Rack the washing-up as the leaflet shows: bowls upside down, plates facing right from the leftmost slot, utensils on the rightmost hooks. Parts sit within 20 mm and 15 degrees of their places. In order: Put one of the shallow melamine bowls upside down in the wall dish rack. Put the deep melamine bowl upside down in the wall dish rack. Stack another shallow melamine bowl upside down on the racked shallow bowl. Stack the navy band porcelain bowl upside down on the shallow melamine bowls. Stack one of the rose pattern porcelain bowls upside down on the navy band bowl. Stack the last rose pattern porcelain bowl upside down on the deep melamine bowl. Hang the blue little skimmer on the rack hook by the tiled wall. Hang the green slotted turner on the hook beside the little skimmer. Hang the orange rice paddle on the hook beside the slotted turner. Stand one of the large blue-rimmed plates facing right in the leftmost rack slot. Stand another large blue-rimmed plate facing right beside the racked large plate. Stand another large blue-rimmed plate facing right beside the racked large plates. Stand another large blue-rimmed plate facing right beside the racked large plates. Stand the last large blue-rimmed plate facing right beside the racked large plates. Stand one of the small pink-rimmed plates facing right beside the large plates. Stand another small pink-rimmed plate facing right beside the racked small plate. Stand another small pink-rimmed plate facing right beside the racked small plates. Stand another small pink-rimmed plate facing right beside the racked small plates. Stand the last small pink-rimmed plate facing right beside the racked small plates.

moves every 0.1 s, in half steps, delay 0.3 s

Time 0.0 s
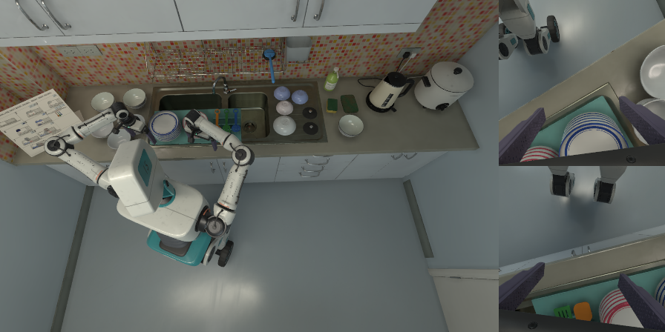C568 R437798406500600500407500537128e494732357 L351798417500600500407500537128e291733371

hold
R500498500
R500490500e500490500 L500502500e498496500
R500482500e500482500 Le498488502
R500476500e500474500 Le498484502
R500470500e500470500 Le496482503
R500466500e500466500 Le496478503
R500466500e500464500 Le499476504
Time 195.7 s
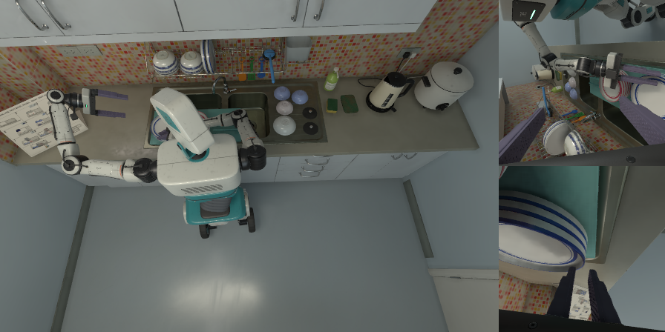C568 R359823435419557512486500401022e488770430 L350741430585550518451586490128e311739353

hold
hold
R500500502500500500478
hold
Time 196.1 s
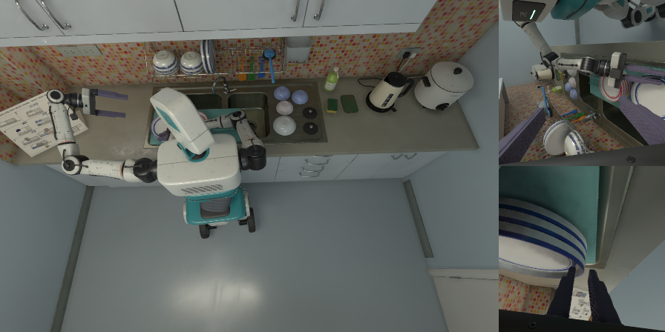C568 R359826435419557512486500401022e487772429 L350741430585550518451586490128e311740353

hold
hold
hold
R500500500
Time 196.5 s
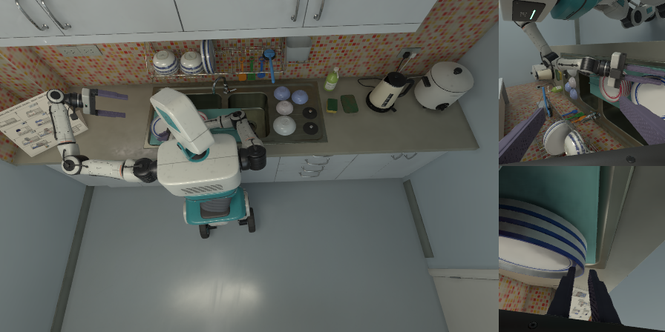C568 R359826436419557512485500401022e487772429 L350741430585550518451586490128e311740353

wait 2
R500492500
R500482500
R500462500
R500446500
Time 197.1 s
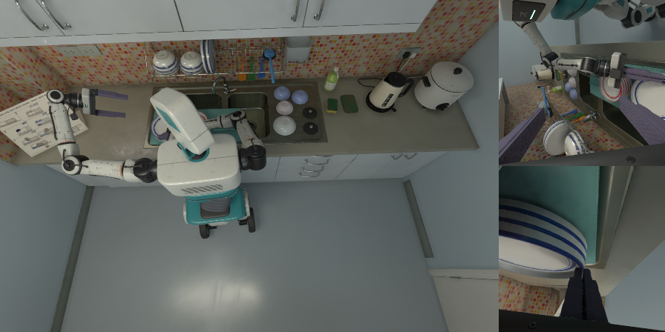C568 R359826436419557512485500401002e487772429 L350741430585550518451586490128e311740353

R507428503501502504500
R515414506499504508500
R531408513497508517500
R546410519494512525500e572512508
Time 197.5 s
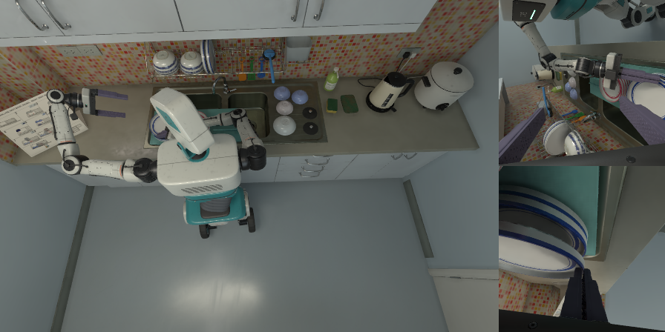C568 R359819436419557512485500401002e488768431 L350741430585550518451586490128e311740353

R559412524495516531500
R568414527494518536500
R572414530492518538500
R572414530492518538500
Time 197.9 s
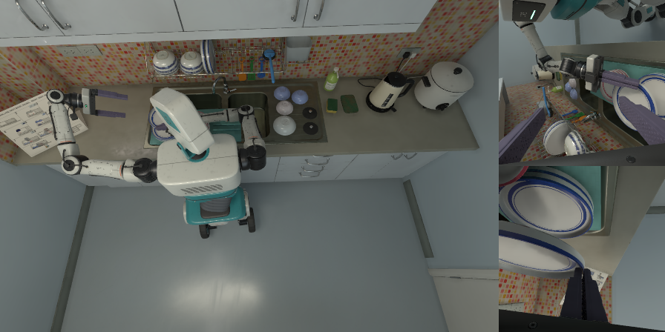C568 R366800438414548516479495402002e499766434 L350741430585550518451587490128e311739353

R572414530492518538500
R574416530494518538500
R576416530494518538500
R578418529492518538500
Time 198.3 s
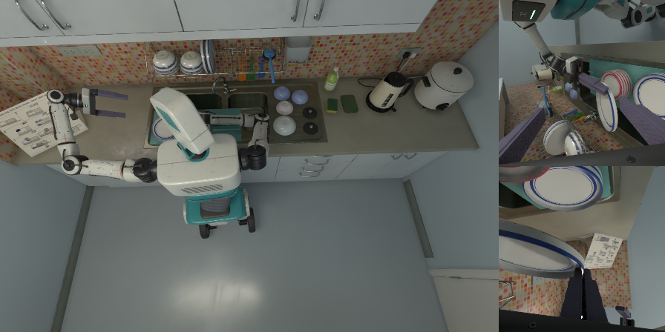C568 R381780445407525527468481407002e518778428 L350741430585550518451587490128e311739353

R582422530488516539500
R586428530488512539500
R590434529488510539500e541532444
R595438530487510541500e537530443
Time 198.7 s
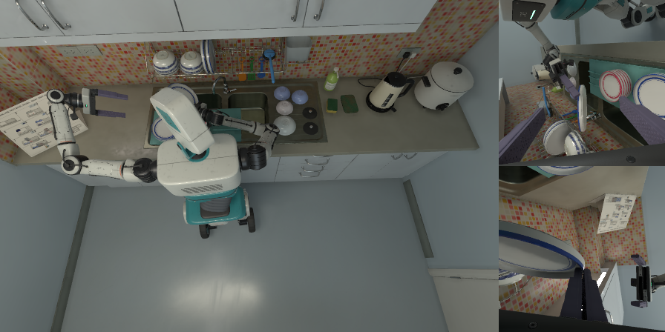C568 R399762451408501539463466413002e530789417 L350741430585550518451587490128e311739353

R596438530485508541500e529530442
R596438528485508541500e519530444
R596440530487508541500e509530448
R596442530486508539500e500530451
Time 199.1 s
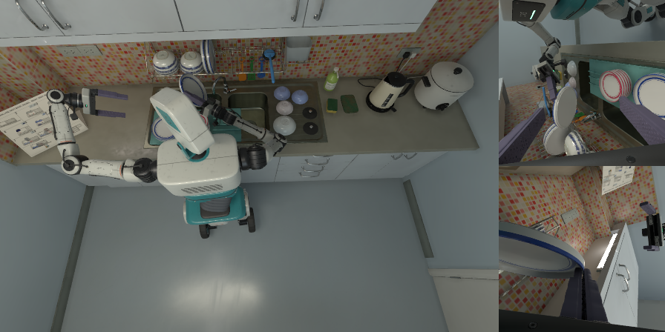C568 R419747458415479548469447421002e540796406 L350741430585550518451587490128e311739353

R588446528486508537500
R577454525489506532500
R556466519492504524500
R535478512494504515500
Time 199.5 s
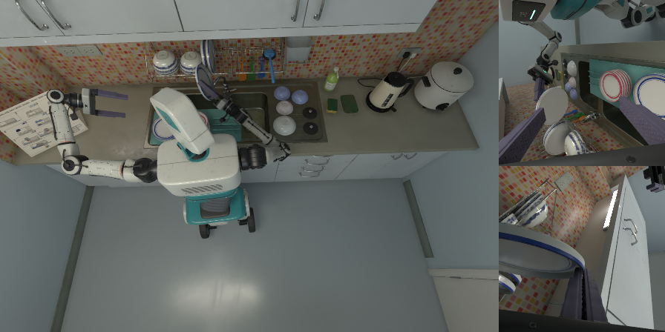C568 R441734464426461555483431430002e544801395 L350741430585550518451587490128e311739353

R515490506497502509500
hold
hold
hold
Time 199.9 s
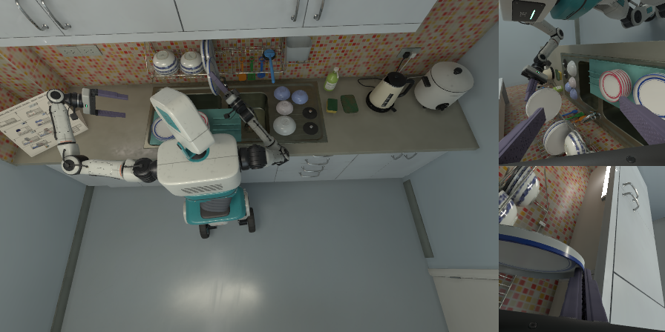C568 R454726468436454561494424436002e542805390 L350741430585550518451586490128e311739353

R499488520500500502500
R498478545499500504500
R497470567495498505500
R498462582493498507500
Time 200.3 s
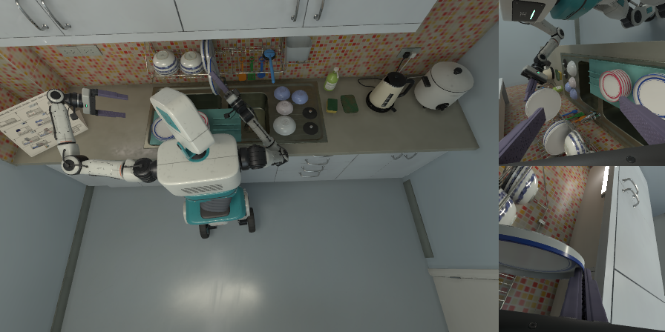C568 R454726469437453561495423436002e542805390 L350741430585550518451586490128e311739353

R499462587491500508500
R497468588489500506500
R495480588482500503500
R495494588476502500500e484454551
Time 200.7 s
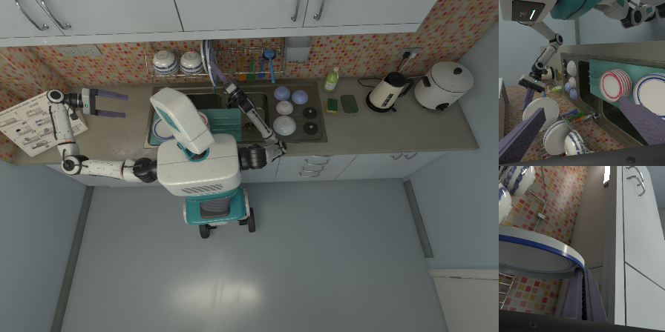C568 R454719483438452562499421439002e539799402 L350741430585550518451586490128e311739353

R495502586474502500500e486456547
R496508584474502500500
R499518575473502498500
R501524567473504498500
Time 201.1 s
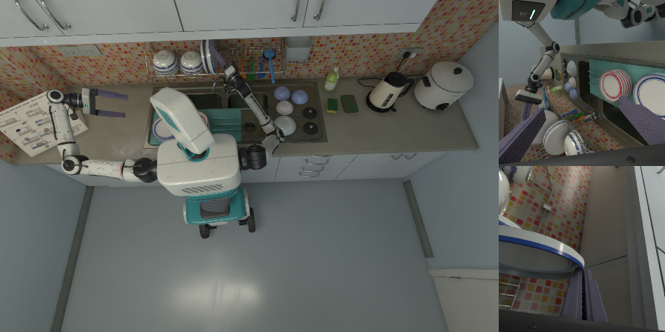C568 R453715502439460568501413450002e535790415 L350741430585550518451586490128e311739353

R500528561473504498500
R500530557474502500500
R502534544478502500500
R503536528484502499500
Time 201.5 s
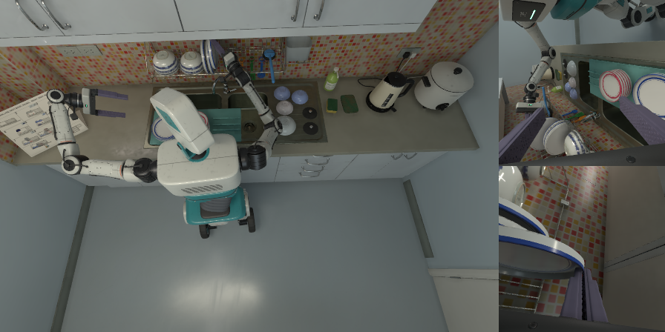C568 R452719519440475576500405469002e532781423 L350741430585550518451586490128e311740353

R501534518488500500500
R500534514490500502500
R502530510494502501500
R501524504496500501518
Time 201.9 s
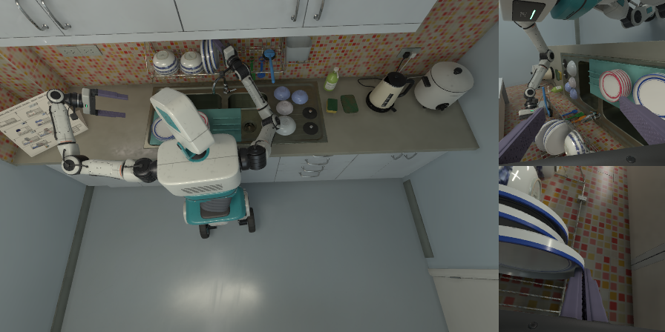C568 R452726529441489580499401485002e529777426 L350741430585550518451586490128e311740353

R500514500
R500512500
R500508500
R500504500
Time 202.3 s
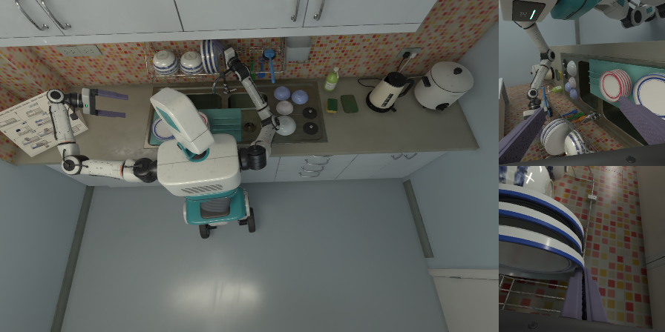C568 R453732532441493581499400491002e529778426 L350741430585550518451586490128e311740353

hold
hold
hold
hold
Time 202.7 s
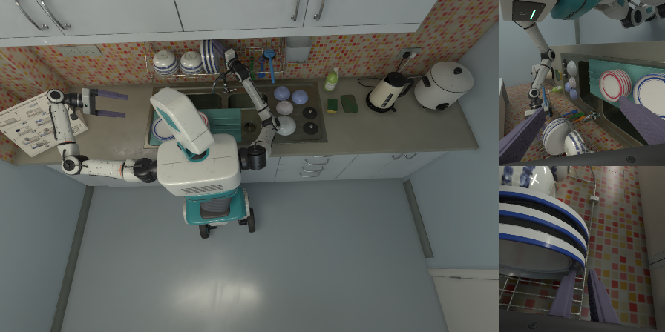C568 R453734531441493581499400491020e529779425 L350741430585550518451586490128e311740353

R500498500
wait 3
R508500497e512496498
R517500493
R528496485502500500500
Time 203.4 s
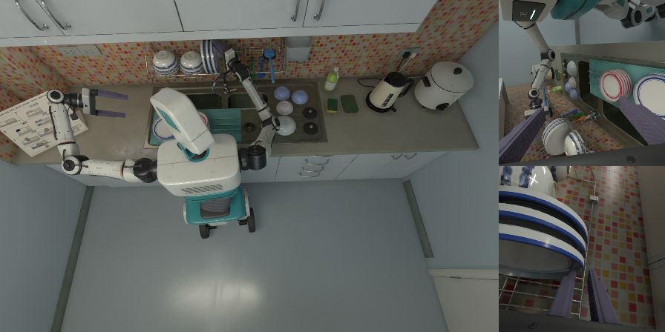C568 R453734531441493581499400491020e529779425 L350741430585550518451586490128e311740353

R532492472506500499500
R527480445516498499500
R516472416524498500500
R504466396532498499500
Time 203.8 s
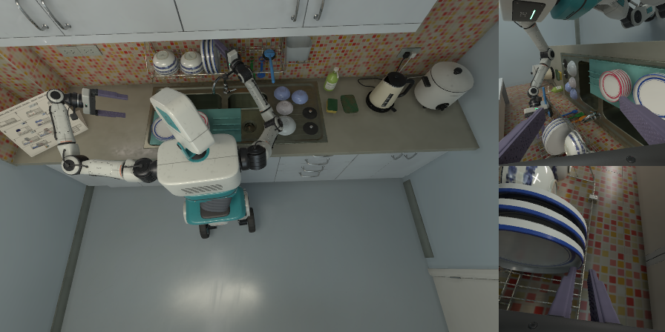C568 R457733529441492581499401490020e533779424 L350741430585550518451586490128e311740353

R493466386536496496500
R469486392534492486500
R445510402532490476500e529508471
R420536412530488464500
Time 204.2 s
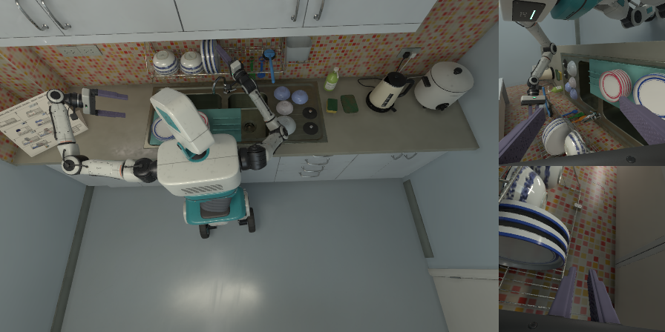C568 R460727509440477576498405470020e540787415 L350741430585550518451587490128e311740353

R405554419527486457500
R399560422524486453500
R399564422524486451500
R401564422524484451500
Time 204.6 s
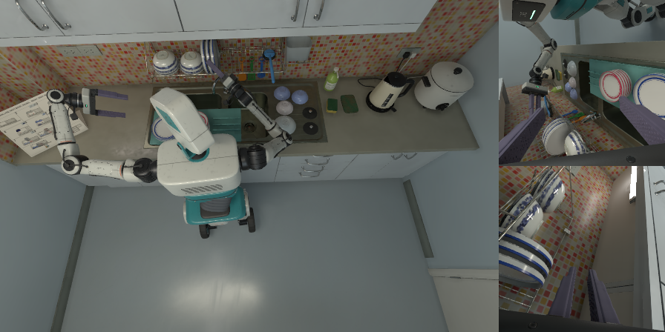C568 R446731488429475565482417448020e546790408 L350741430585550518451586490128e311739353

R402564424522484454500
R402566424522486454500
R402568428522484454500e452470549
R404574435517482457500e445468548
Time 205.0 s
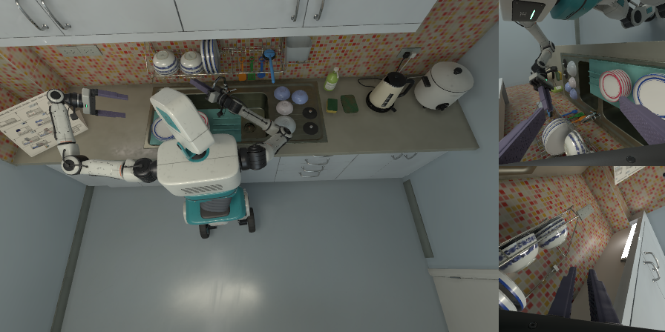C568 R424745471416492554462439431020e545786412 L350741430585550518451586490128e311739353

R405582445514482461500e436472543
R407588453512480463500e430474538
R407592457508480464500
R407592457508480464500
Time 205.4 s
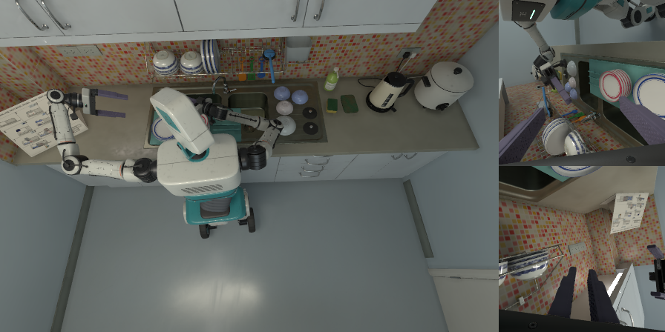C568 R402761455411513544455465418020e534781422 L350741430585550518451586490128e311739353

R407592457508478466500
R408592459508480466500
R412592460506480466500e396462512
R423590465505482469500e407468504
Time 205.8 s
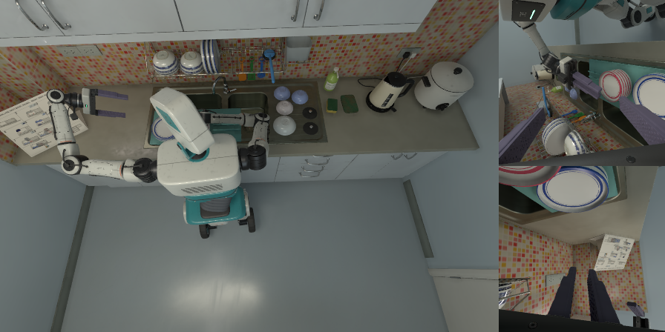C568 R381782446412534532461484409020e516777429 L350741430585550518451586490128e311739353

R440588472506486475500e421486491
R466584481504492485500e453510486
R488576490e483526485
R501560496498500498500e502528487
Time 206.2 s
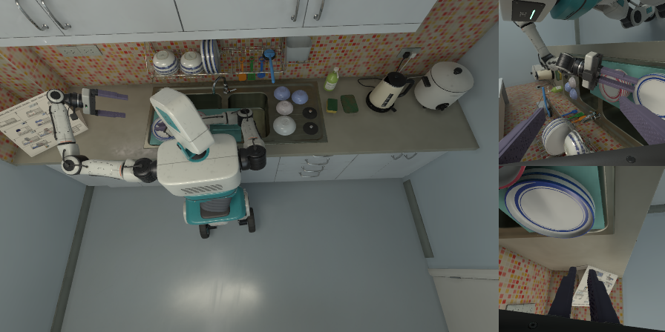C568 R363802437419554522472498404020e495770432 L350741430585550518451586490128e311739353

R504538497
R502518500500500500500
hold
R500500502
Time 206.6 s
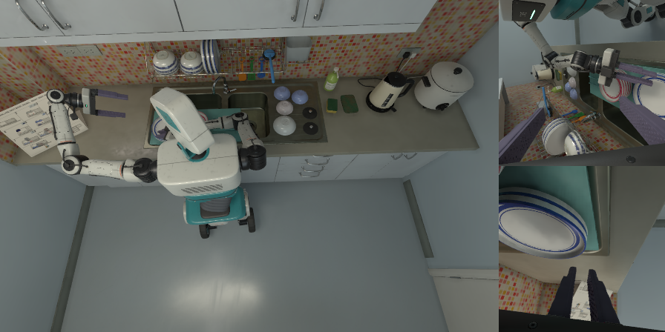C568 R360817435421557521475500403020e488774428 L350741430585550518451586490128e311739353

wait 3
R496506501
R492516501
R487530504
R483536505
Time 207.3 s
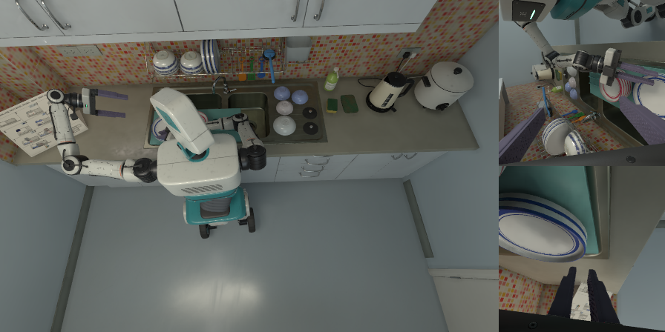C568 R360819435421557521475500403020e489775428 L350741430585550518451586490128e311739353

R484536503
R490532502
R496522501
R498512500
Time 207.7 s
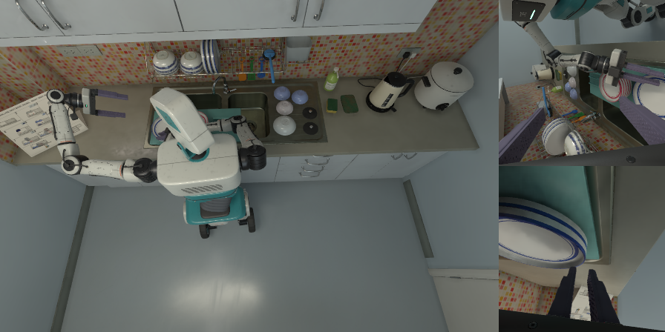C568 R358825436421557521475500403020e486778426 L350741430585550518451586490128e311739353

R500506500
hold
hold
R500500500500500500480
